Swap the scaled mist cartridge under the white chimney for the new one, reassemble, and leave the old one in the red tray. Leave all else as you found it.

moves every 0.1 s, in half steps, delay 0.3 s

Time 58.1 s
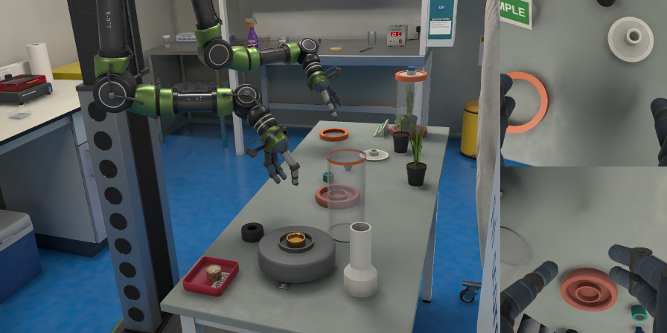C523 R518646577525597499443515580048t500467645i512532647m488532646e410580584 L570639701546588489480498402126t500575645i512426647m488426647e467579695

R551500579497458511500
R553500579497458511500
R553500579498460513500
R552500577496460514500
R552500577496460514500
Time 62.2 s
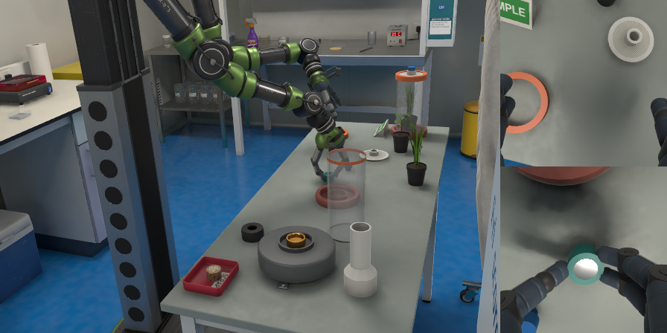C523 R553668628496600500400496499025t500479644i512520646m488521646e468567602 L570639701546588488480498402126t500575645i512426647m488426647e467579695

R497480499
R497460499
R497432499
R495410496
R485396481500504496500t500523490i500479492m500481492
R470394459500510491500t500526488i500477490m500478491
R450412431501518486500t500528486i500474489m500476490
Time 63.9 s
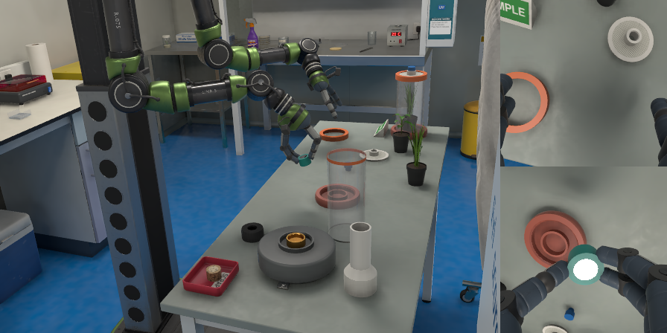C523 R529638590522598501408520533024t500479644i512520646m488521646e417580584 L570639701546588488480498402126t500575645i512426647m488426647e467579695

R468500370502530504500
R476502368503530510500
R483504369505530513500
R491508367504528516500
R496508367506528520500
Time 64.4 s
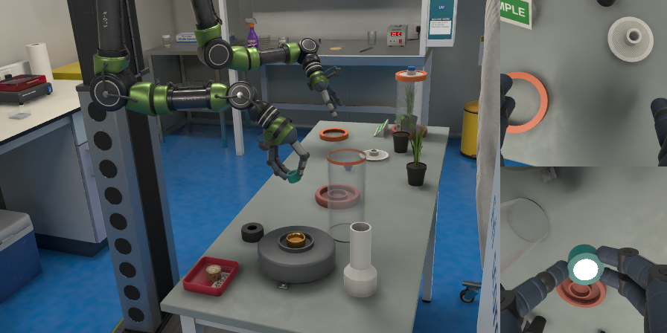C523 R520638562524597498418521554024t500479644i512520646m488521646e407579587 L570639701546588488480498402126t500575645i512426647m488426647e467579695

R499510365507528521500
R500510367507528521500
R498516377507526521500
R498520393504524520500
R498524424504520516500
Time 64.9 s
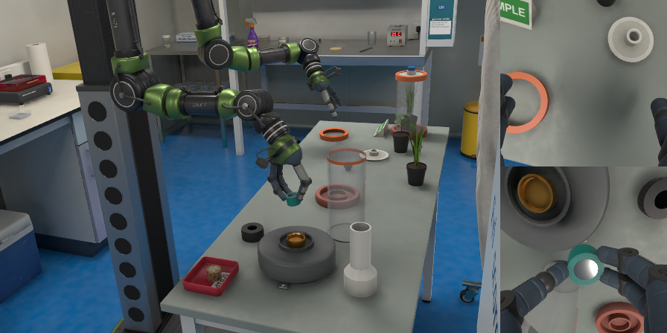C523 R518640532510599500430507571024t500479644i512520646m488521646e421580586 L570639701546588488480498402126t500575645i512426647m488426647e467579695

R499526455501516511500
R499518480501508506500
hold
hold
hold
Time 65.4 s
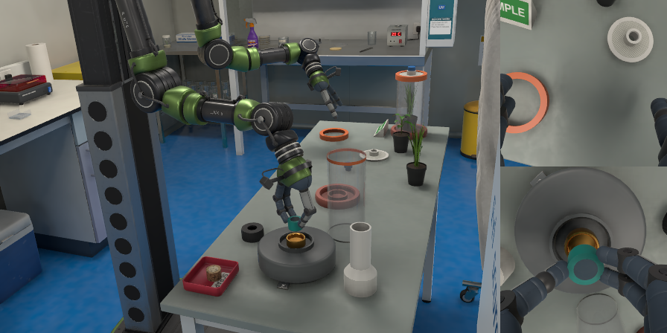C523 R518645514498600503442496582024t500479644i512520646m488521646e437579575 L570639701546588489480498402126t500575645i512426647m488426647e467579695

Rm500475489
hold
hold
hold
R499498503
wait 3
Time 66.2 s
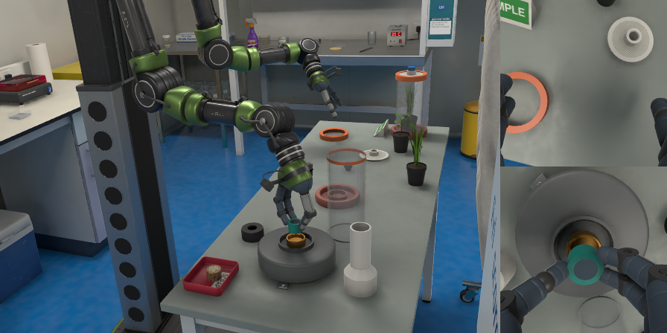C523 R518646513497600503443496582024t500479644i512520646m488521646e438578574 L570639701546588489480498402126t500575645i512426647m488426647e467579695

R496512497
R496524497
R495534498
R496534500
R497530499
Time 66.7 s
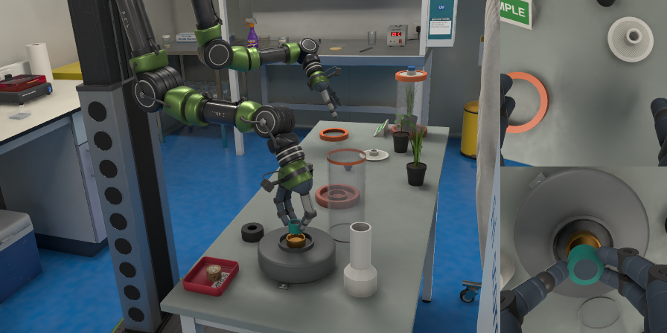C523 R518647513497600503443496582024t500479644i512520646m488521646e438578574 L570639701546588489480498402126t500575645i512426647m488426647e467579695

R497524499
Rt500526488
R497520499t500528486i500475490m500477491
R497520499
hold
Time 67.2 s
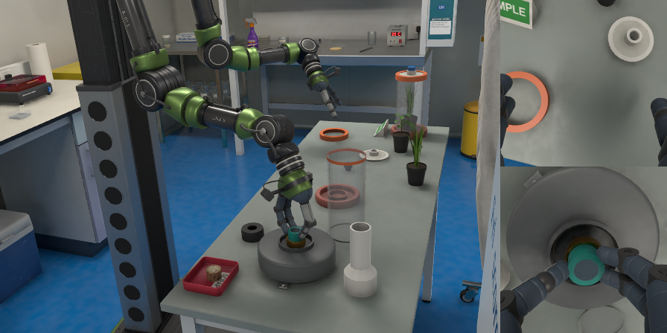C523 R518652513498600503443496582024t500479643i512520646m488521646e439578573 L569639702546588488480497402126t500575645i512426647m488426647e467579695

hold
R496520500500486500500
R496520500500470500500
R494522501500460500500
R496522502500466500500
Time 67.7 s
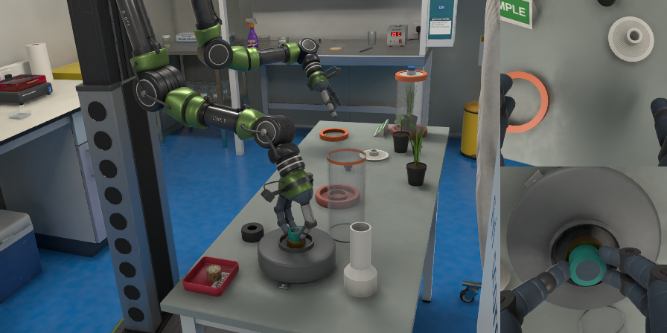C523 R518652513498600503442496582024t500481642i512522646m488523646e440578573 L570639701546588488480498402126t500575645i512426647m488426647e467579695

R496518502500492500500
R496516502500520500500
R496518500500536500500
R496518500500542500500
R496518502500530500500
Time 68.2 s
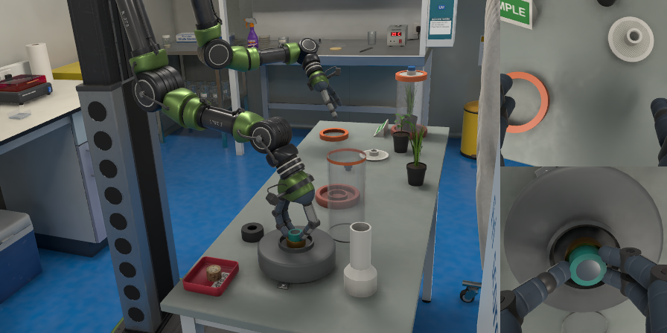C523 R518653513497600502429496571024t500481642i512522646m488523646e439578573 L570639701546588488480498402126t500575645i512426647m488426647e467579695

hold
R496516502499508498500
hold
hold
hold
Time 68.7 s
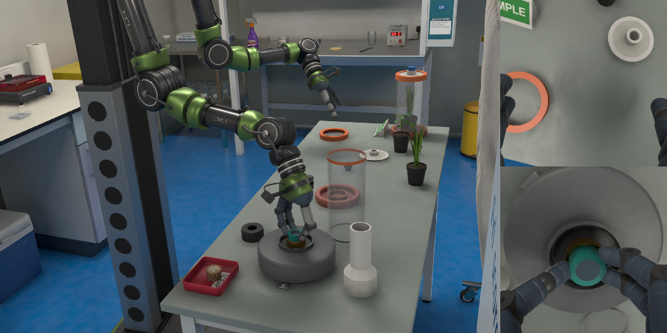C523 R518654513497600503445496583024t500481642i512521646m488523645e441578573 L570639701546588488480498402126t500575645i512426647m488426647e467579695

R496510502500502500500t500520492i500480494m500481494
R496502502t500507498i500493499m500493499
R496500502t500499500i500501500m500501500
R496500502t500498500i500502500m500502500
R496498502t500497500i500503500m500503500
R496494502t500497500i500503500m500504500
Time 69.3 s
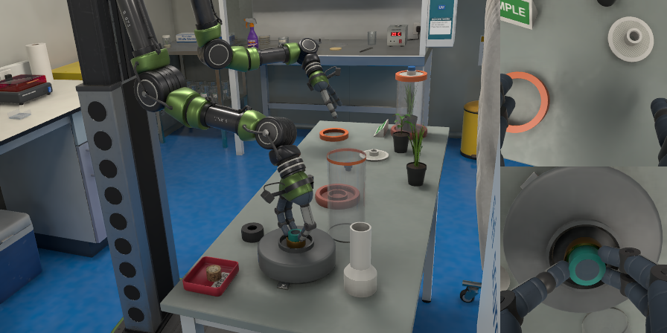C523 R518653513497600503446496584025t500480643i512522646m488523646e440578573 L570639701546588488480498402126t500575645i512426647m488426647e467579695

R496482502t500485501i500514500m500513500
R497464504t500479502i500520500m500518500
R490444515499502498500i500517500
R479434529500506500500t500489501m500509500
R456450559499512498500
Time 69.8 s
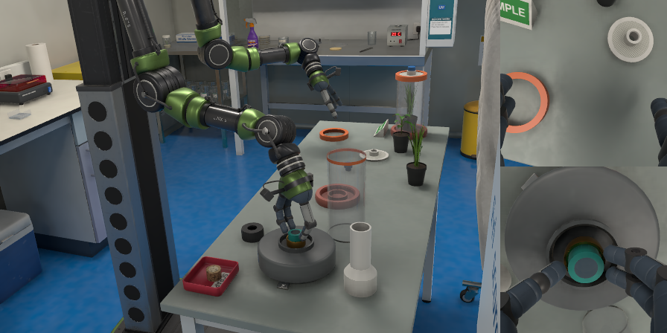C523 R518652513497600503446496584043t500471644i512530646m488531646e439578574 L570639701546588489480498402126t500575645i512426647m488426647e467580695

R439474586497518499500t500498500
R426500604497522499500
R424514610497522499500
R427530606497524499500
R430546598497526499500
